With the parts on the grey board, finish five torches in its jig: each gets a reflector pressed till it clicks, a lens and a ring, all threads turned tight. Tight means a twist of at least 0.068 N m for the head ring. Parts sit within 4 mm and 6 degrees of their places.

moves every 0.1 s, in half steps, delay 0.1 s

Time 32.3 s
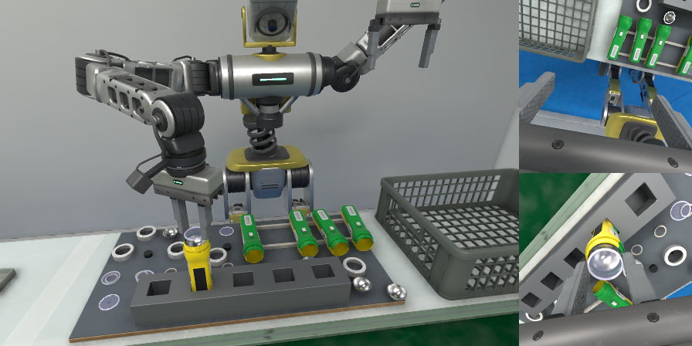C526 R468582359500600500408500540038e416519409 L573519419500600500401500488110e613477478

hold
R500504500500500500508
hold
hold
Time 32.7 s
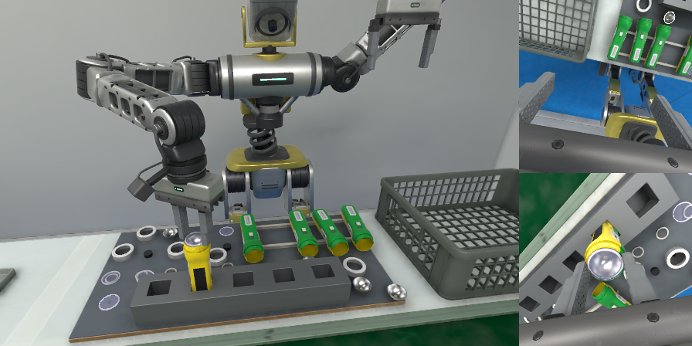C526 R468585359500600500408500540041e416521408 L573519419500600500401500488110e613477478

hold
hold
hold
R500482502500492500500
R499466504500480500500
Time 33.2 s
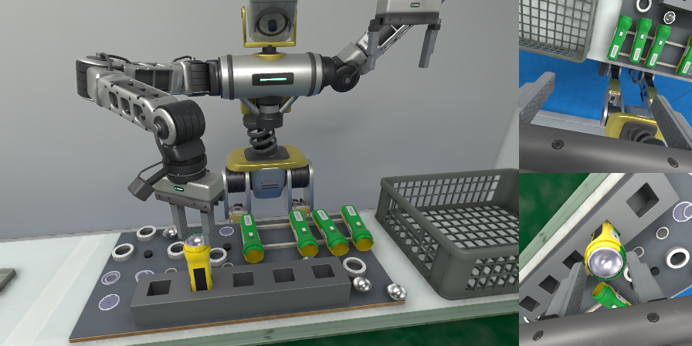C526 R468585359500600500408500539046e416521408 L573519419500600500401500488110e613477478

R499464512500450500500
R497474522500422500515
R492486527500410500500e478492513
R486500534500410500500
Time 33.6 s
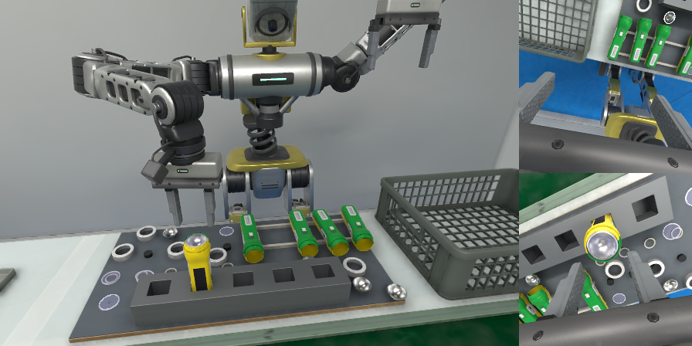C526 R467578362500600500400500496061e414519410 L573519419500600500401500488110e613477478

R477522544500414500500
R469548554502418500500
R459568560500426500500
R454584565500432500500e447530541
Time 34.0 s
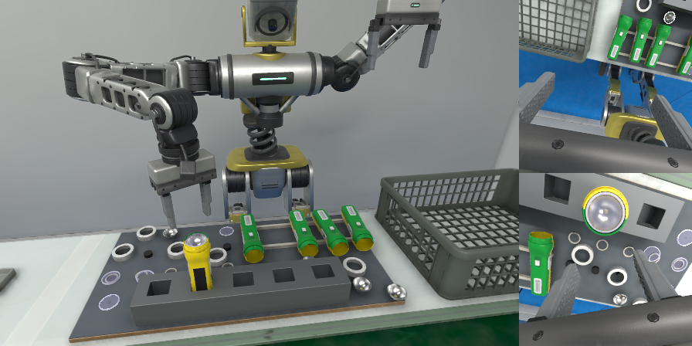C526 R462584372500600500422500437061e406521415 L573519419500600500401500488110e613477478

R453590569500434500500e451528544
R453588569500436500500
R453588569502436500500
R454584565502438500500
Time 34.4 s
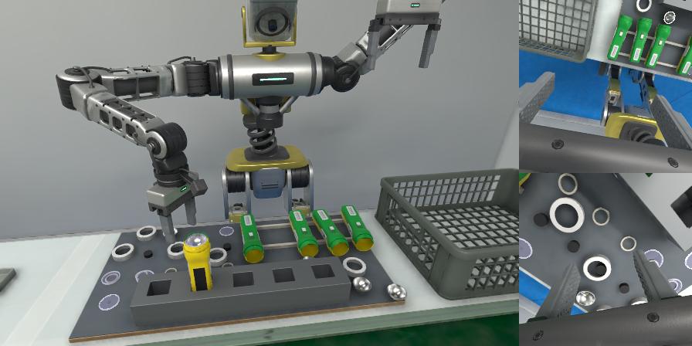C526 R451604388500600500461500408061e395528425 L573519419500600500401500488110e613477478

R463566551500452500500
R475546535500466500500
R488524518500482500500
hold
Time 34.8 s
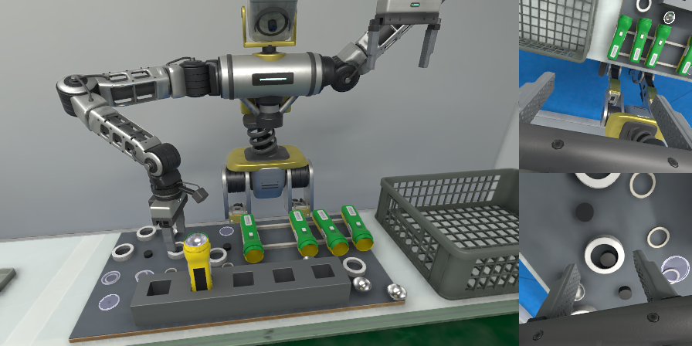C526 R445617398500600500493500400061e389533433 L573519419500600500401500488110e613477478

hold
hold
R500514498
R499530498
R498536500
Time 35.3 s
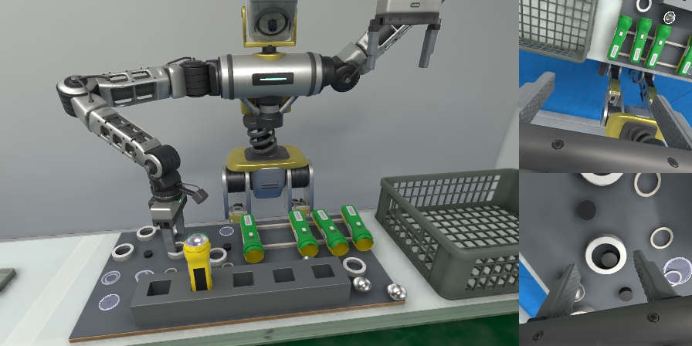C526 R444617398500600500494500400061e389534433 L573519419500600500401500488110e613477478

R498532500
R500518500
R500506500
hold
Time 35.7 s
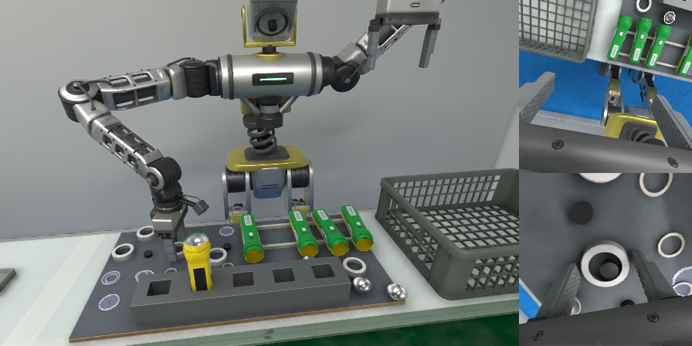C526 R444625398500600500494500400061e390536431 L573519419500600500401500488110e613477478

hold
R500500500500500500488
hold
hold
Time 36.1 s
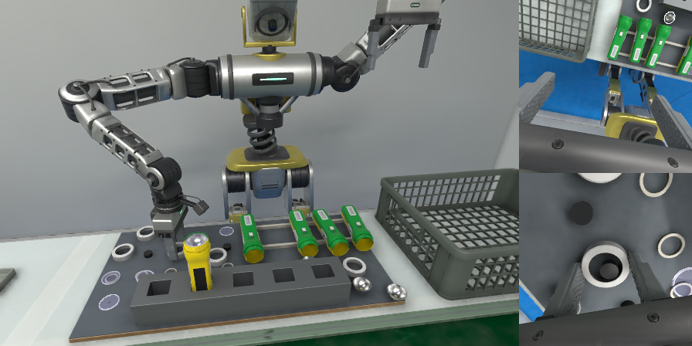C526 R444625398500600500494500400051e390536431 L573519419500600500401500488110e613477478

hold
R503472497498492500500
R508442494498478500500e495474505
R515416481496448499500
R523402471492420498500
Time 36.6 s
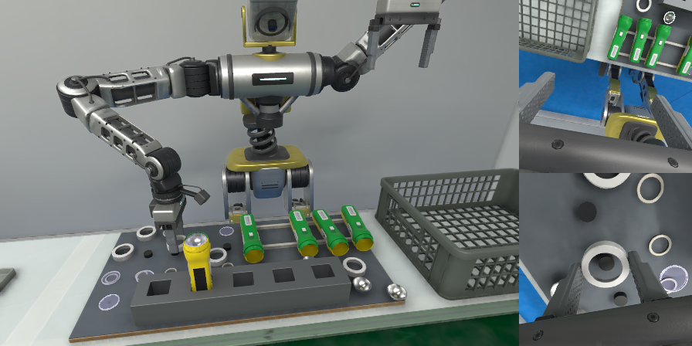C526 R445616396501600499507499400051e389534432 L573519419500600500401500488110e613477478

R528396468490406500500
R529396466491404502500
R532404460491404504500e517462479
R534416452489404504500e522466474
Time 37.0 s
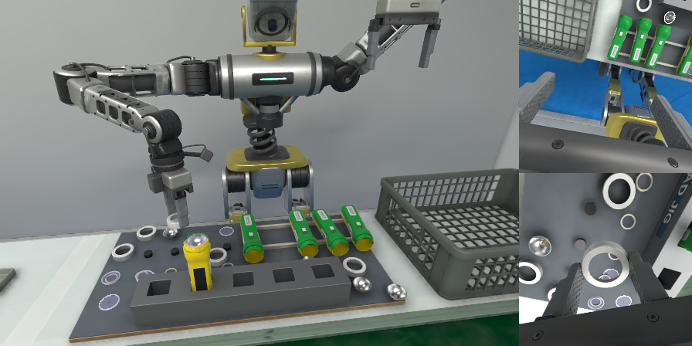C526 R451594389503600493569493428051e390527431 L573519419500600500401500488110e613477478

R536436443488402506500e528474468
R539456431486404505500e538480460
R544478416486404507500e548486452
R548494409486408509500
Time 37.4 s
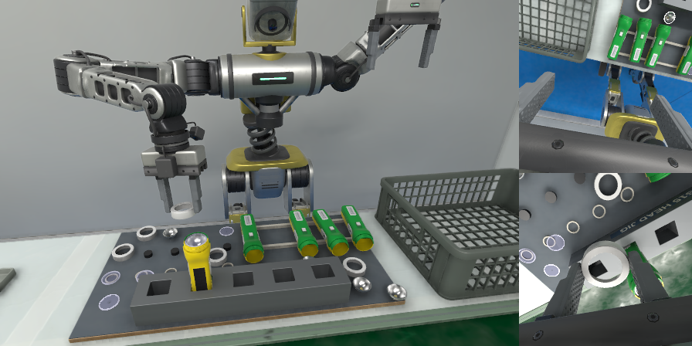C526 R459581375506599487599493493051e396520424 L573519419500600500401500488110e613477478

R541504421488424507500
R528506441490444506500
R514504466493470503500
R505502489496490501500
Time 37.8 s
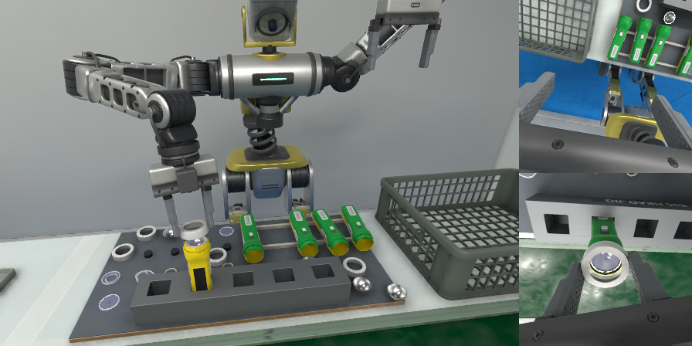C526 R467581360508598484590499543051e407520415 L573519419500600500401500488110e613477478

hold
hold
hold
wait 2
R500506500
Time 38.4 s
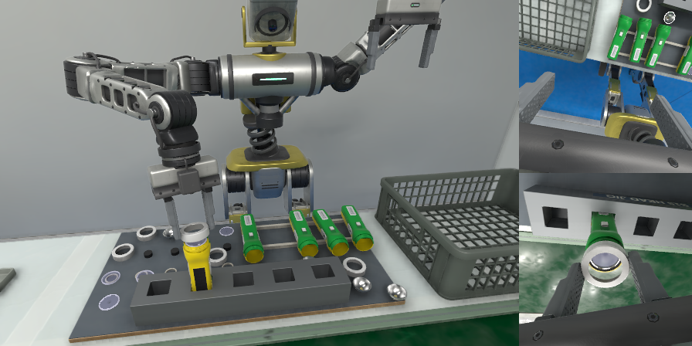C526 R467581359508598483590500544051e407521414 L573519419500600500401500488110e613477478

R500512498
R501510494
R504504493502500500500
R503502495507500504500
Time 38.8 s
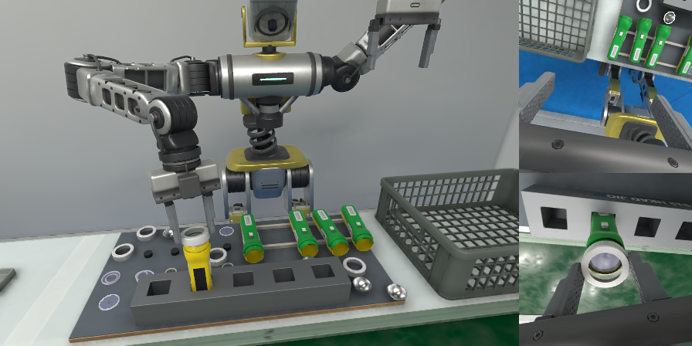C526 R468583359508598483590500544051e408521414 L573519419500600500401500488110e613477478

R503502497515500508500
R502504499521500509500
R500504500521500509500
R500506502515500508500
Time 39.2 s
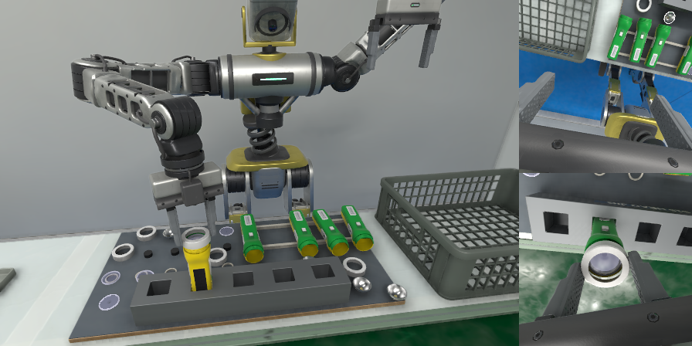C526 R468584358503600495590500544051e413521410 L573519419500600500401500488110e613477478

R499508504
R497508503501500502500
R498508501
hold
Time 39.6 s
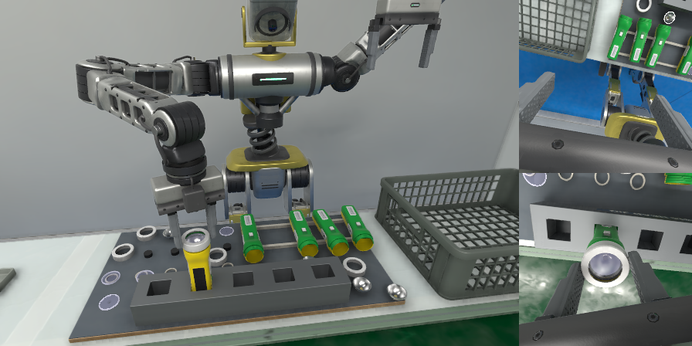C526 R468585359500600500590500544051e416522408 L573519419500600500401500488110e613477478

R500504500
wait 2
R500504500500544500500e502490500
R500504500500588500500
R500504500500604500500
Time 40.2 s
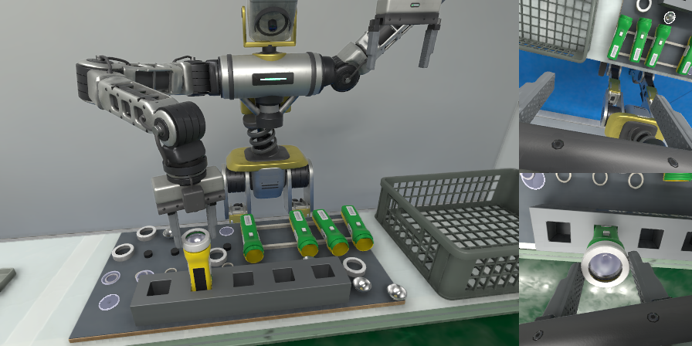C526 R468585359500600500595500532051e416521408 L573519419500600500401500488110e613477478

R500504500500606498500e500496500
R500504500500608498500
R500504500500608500500
R500504500500608500500e502492500
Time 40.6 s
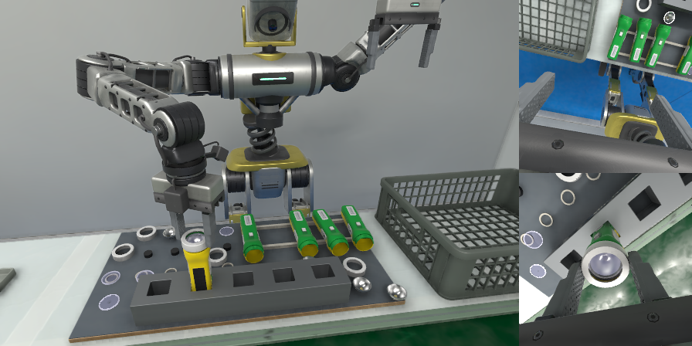C526 R468586359500600500590500456051e416520408 L573519419500600500401500488110e613477478

R500504498500608500500
R500504498500606500500
R500504500500606498500e500496500
R500504500498608500500
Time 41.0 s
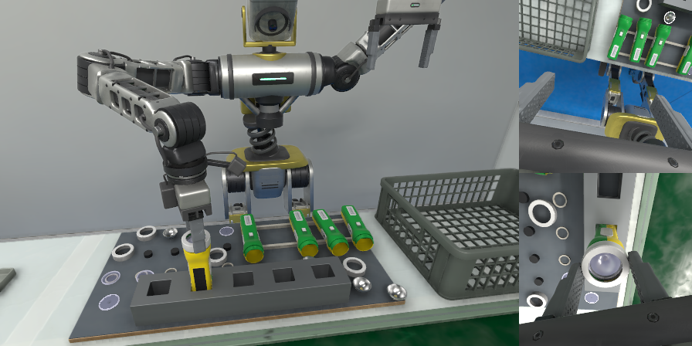C526 R468586359499600500531500405051e417519408 L573519419500600500401500488110e613477478

R500504500498608500500
R500504498500606500500e501490502
R500504498500606500500
R500504498500608500500
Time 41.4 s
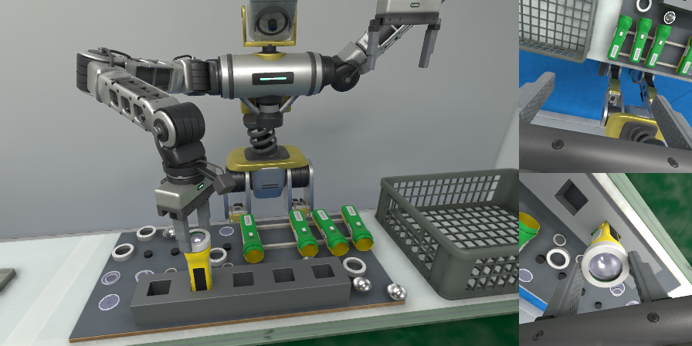C526 R468586359500600500453500412051e417517408 L573519419500600500401500488110e613477478

R500504498498608500500e502494500
R500504500498606500500
R500504500500606500500
R498504500500608500500e504490499
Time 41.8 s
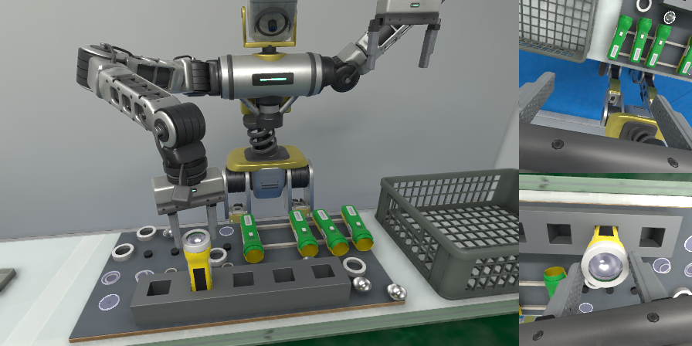C526 R468586359500600500404500472051e418516408 L573519419500600500401500488110e613477478

R500504500500608500500
R500504500500606500500
R500504500500606500500e506490499
R500504500500606500500
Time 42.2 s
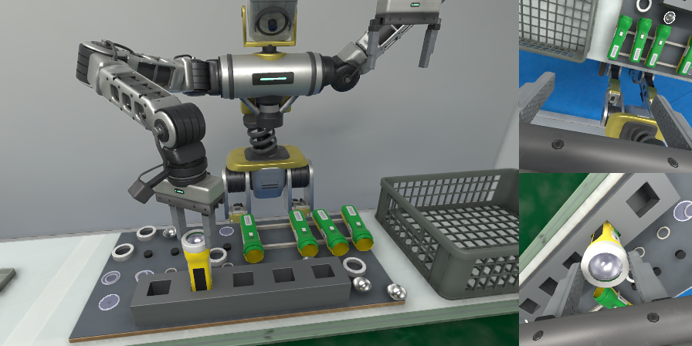C526 R468586359500600500413500550051e418514408 L573519419500600500401500488110e613477478

R500504500500606500500
R498504500500606500500e504490501
R498504500500606498500
R500504500500606498500e506486501
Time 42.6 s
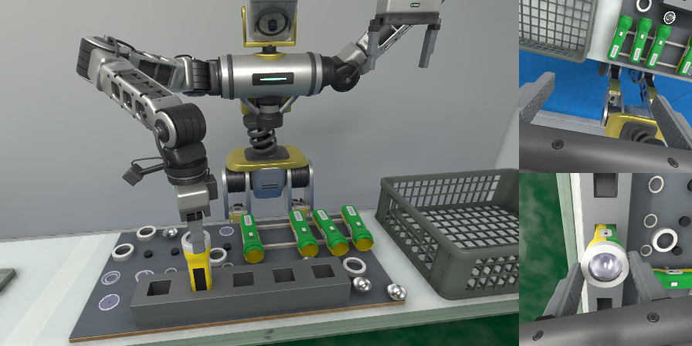C526 R468586359500600500475500597051e420512409 L573519419500600500401500488110e613477478

R500504500500592500508
R500504500500520500500
R500504500500442500500
R500500500500404500500e496508499
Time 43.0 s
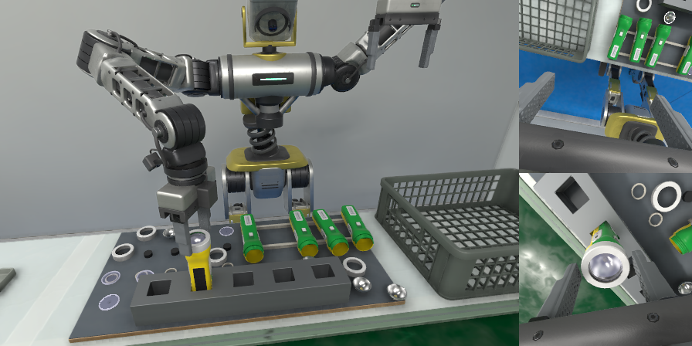C526 R468586359500600500528500596059e420510409 L573519419500600500401500488110e613477478

R500500500500398500500
R500500498500398500500
R500500500500398500500e496510499
R500500500500398500500
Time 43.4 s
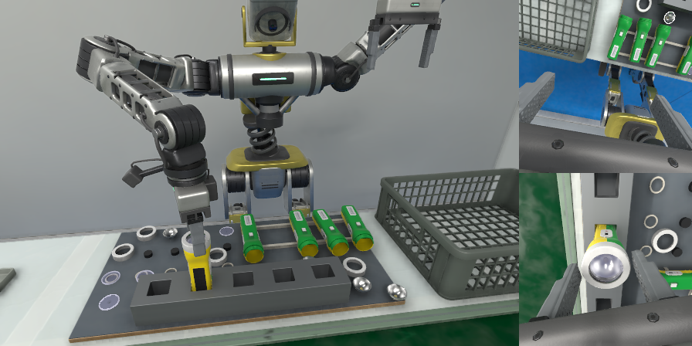C526 R468587359500600500455500590059e419513408 L573519419500600500401500488110e613477478

R500498500500398500500
R500500500500398500500e496506501
R498502500500398500500
R500500500500398500500
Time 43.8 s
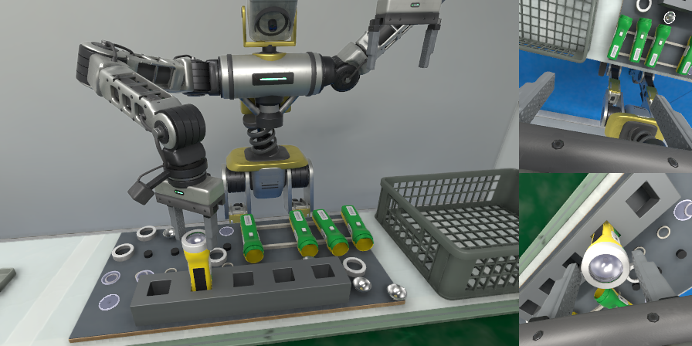C526 R468587359500600500406500533059e418515408 L573519419500600500401500488110e613477478

R500500500500398500500e498508500
R500500500500398500500
R500500500500412500491
R500500500500482500500
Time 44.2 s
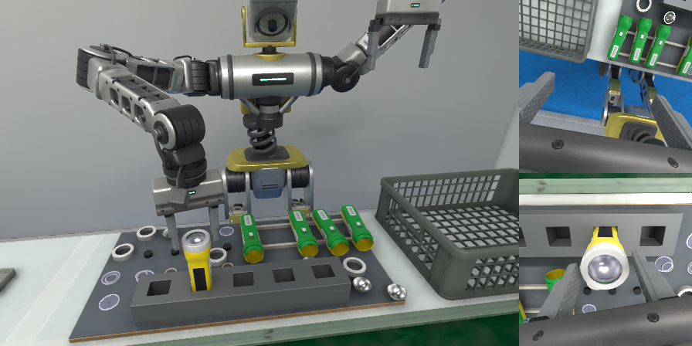C526 R468586359500600500409500458059e418517408 L573519419500600500401500488110e613477478

R500500500500558500500e504490499
R500500500500592500500
R500500500500598500500
R500502500500600500500e504490501
